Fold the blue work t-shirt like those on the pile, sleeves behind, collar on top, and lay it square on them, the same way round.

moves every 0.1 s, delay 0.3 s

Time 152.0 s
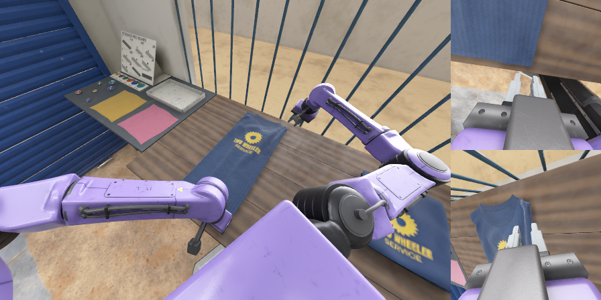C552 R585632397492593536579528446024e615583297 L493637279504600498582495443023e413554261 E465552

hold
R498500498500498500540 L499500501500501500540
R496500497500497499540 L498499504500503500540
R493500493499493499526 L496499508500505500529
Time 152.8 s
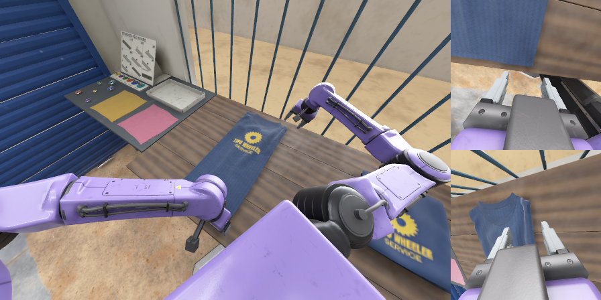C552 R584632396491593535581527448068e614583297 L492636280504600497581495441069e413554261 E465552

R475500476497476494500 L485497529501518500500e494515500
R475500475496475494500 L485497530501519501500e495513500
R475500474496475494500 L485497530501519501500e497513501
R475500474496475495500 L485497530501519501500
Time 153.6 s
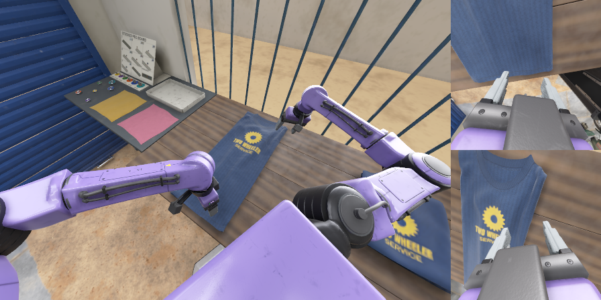C552 R570632381487596523599515493070e615583294 L483635297502600497552497415069e409563261 E465552

R475500474497475494500 L485497531501519501500e501513502
R475500474497475495500 L485497531502519501500e501514502
R475500474496475495500 L485497531502519500500
R476500474496475495500 L485497530501520500500
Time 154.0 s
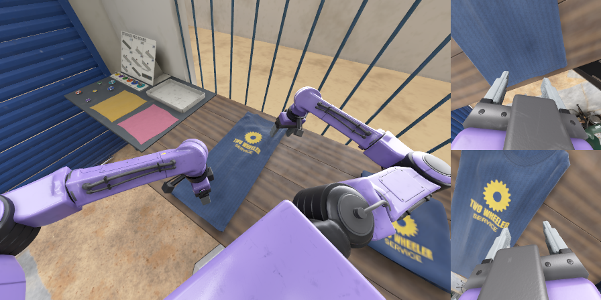C552 R563631374488598517598509517070e615582295 L479634306502600498535497406069e409565261 E465552

R476500474496475494500 L485498530501519500500
R476500474496475494500 L485498530501519501500
R476500474496475494500 L485497530502519501500e508511505
R477500475496476495500 L485497529501519501500
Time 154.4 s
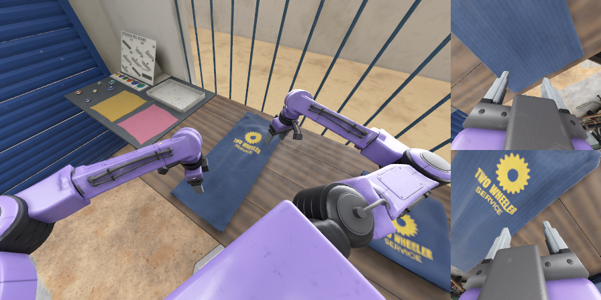C552 R554632365491599509589504546070e615581297 L474633317501600498511498401069e411570263 E465552

R479499477497477495500 L486497528501518500500
R481499480497480496500 L488498524501515500500
R485499483498483496500 L490498520501512500500
R489500488498488497500 L493499514501509500500
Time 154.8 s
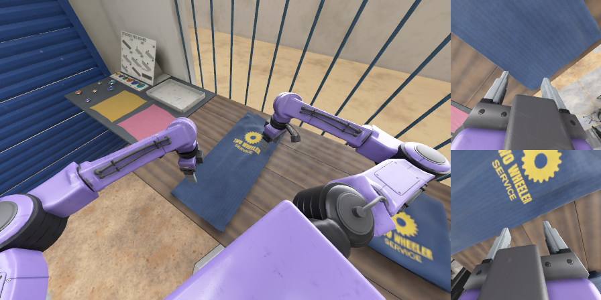C552 R546632356496600503573501569070e613580302 L469632327500600499490499401069e414573265 E465552

R493500492499492498500 L496499509501506500500
R496500496 L497499505
hold
hold
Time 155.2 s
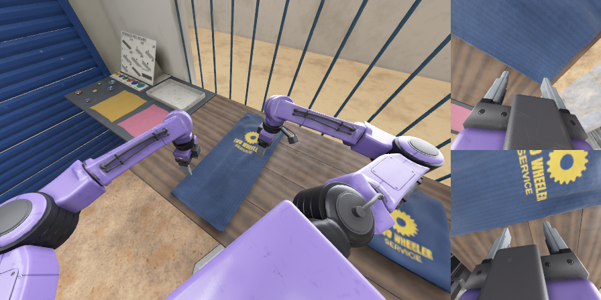C552 R542631351499600501560500580070e612579304 L466632333500600500477500403069e416574265 E465552

L500500500
hold
hold
hold
R498500500 L499500499
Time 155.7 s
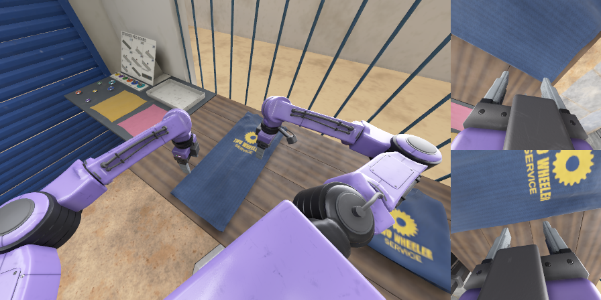C552 R541631351500600500557500582070e611578305 L465631334500600500475500403069e416574266 E465552

B500500498
L498500499 B500500496
R498500500500499500500 L498500499 B500500494
R498499500 L497500499500499500500 B500500493
R496499501 L496499499 B500500492
R494499501500499500500 L495499498500498500500 B500500491
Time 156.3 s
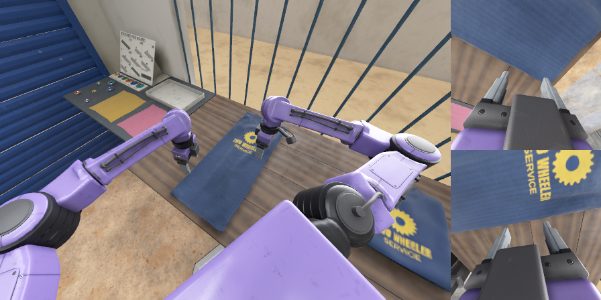C552 R540631351500600500557500582070e611578306 L465631334500600500475500403069e416574265 E465552

R492500502500498500500 L493500497e495503498 B500500490
R490500502 L492500496500498500500 B500500488
R489500503500498500500 L491500496500498500500 B500500487
R488500503500498500500 L490499496500497500500 B500500486
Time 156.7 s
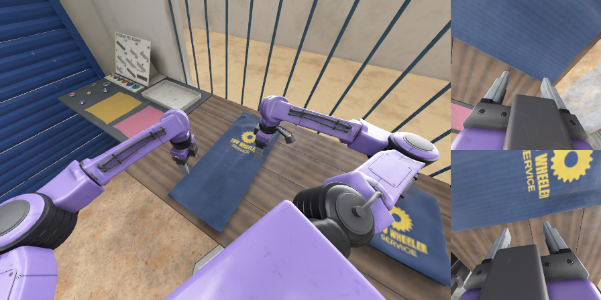C552 R538631351500600500556500583070e610578307 L463631334500600500476500403069e415574265 E465552

R487500503500497500500 L489500496500497500500 B500500485
R485500502500496500500 L487500494500497500500 B500500484
R484500503500496500500 L486500494500497500500 B500500483
R482500503500496500500 L485500493500496500500 B500500482
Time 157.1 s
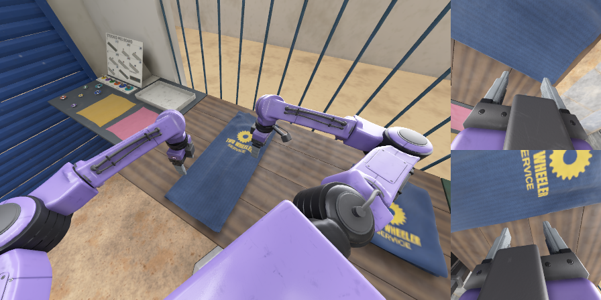C552 R535631352500600500553500584070e608576311 L460631332500600500479501402069e412574263 E465552

R481500503500496500500 L484500493500496500500 B500500481
R480500503500496500500 L484500492500495500500e486501492 B500500480
R479500503500496501500 L483500491500495500500e485501490 B500500479
R478499503500495501500 L482500490500495500500e485501490 B500500478
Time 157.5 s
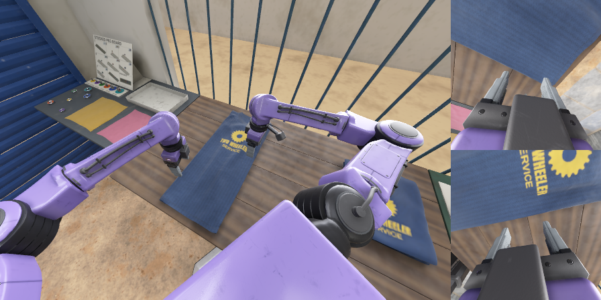C552 R530631353500600500550500587070e605575315 L456631331500600501482501402069e409573261 E465552

R477499502500495500500 L481500490499495500500e485500489 B500500478
R476499502500495500500 L480500489499495500500 B500500477
R474500502500495500500 L480500489500495500500 B500500476
R474500501500494500500 L480500488500495500500 B500500475
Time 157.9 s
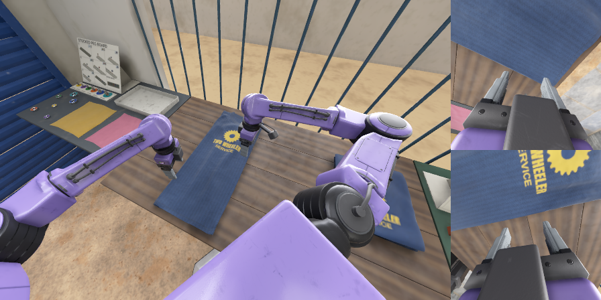C552 R523631354500600500546500589070e600573320 L451631328500600501488501401069e404573258 E465552

R473500501500494500500 L479500487500494500500 B500500475
R472500500500494500500 L479500486500494500500 B500500475
R471500501500494501500 L478500486500494500500e483500483 B500500474
R471500500501494501500 L478500485500494500500e483500482 B500500474
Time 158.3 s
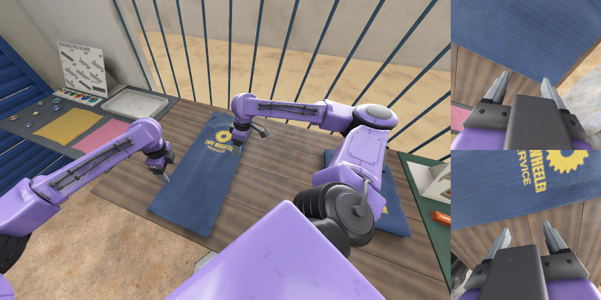C552 R514631354500600499539500592070e593570327 L444631324500600501494501400069e397573253 E465552

R470499500501494501500 L478500485499494500500e484501482 B500500473
R470499499501493500500 L478499484499493500500e484500481 B500500473
R469499498500493500500 L478499483499493500500 B500500473
R469500497500493500500 L478500482500493500500 B500500473
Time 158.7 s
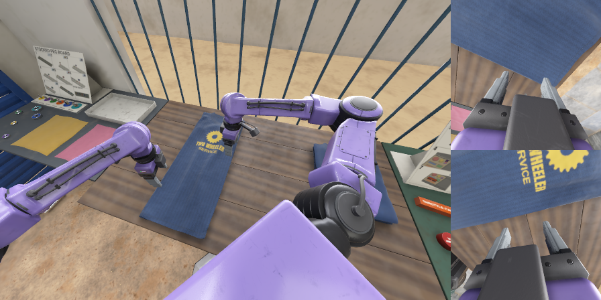C552 R506631355500600500534500594070e586568332 L437631320500600501500501400069e393572248 E465552

R469500497500493500500 L478500482500494500500 B500500473
R469500496500493500500 L478500482500494501500 B500500473
R469500496500494501500e472499510 L479500481500493500500 B500500473
R469500495500494501500e472500509 L480500480500493500500 B500500473
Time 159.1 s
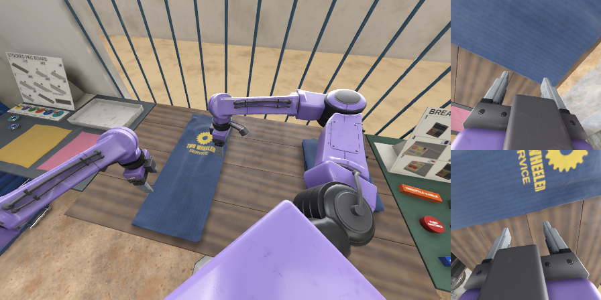C552 R496631354500600500527500596070e577566336 L430631314500600501508500400069e388572241 E465552

R469500495500494501500e473501508 L480500480500493500500 B500500473
R469499495500493500500 L480500480499494500500 B500500474
R470500494500493500500 L480500480499494500500 B500500474
R470500493500493500500 L481500480499494500500e490500477 B500500475
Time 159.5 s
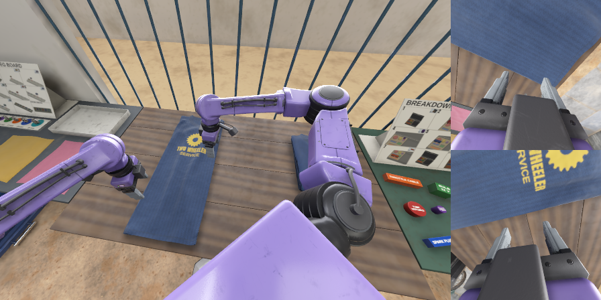C552 R486631353500600500520500598070e568566340 L424631308500600501515501401069e383571234 E465552

R471500493500493500500 L481500480500493500500e490501475 B500500475
R471500492500494500500 L483500479500493500500e491502475 B500500476
R472499492500494500500 L483500479500494500500e492501476 B500500476
R472500491500494501500 L484500480500494500500e493501477 B500500476
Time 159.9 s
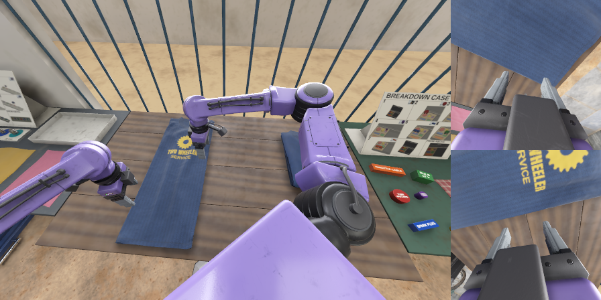C552 R475631351500600500511500599070e557565342 L416631301500600500523500403069e379571226 E465552

R473500491500494501500 L484500480500494500500 B500500477
R474501491500494501500 L485500480500494500500 B500500478
R475500491500494500500 L486500480499494500500 B500500479
R475499491501494500500e477504499 L487500480499494500500 B500500480
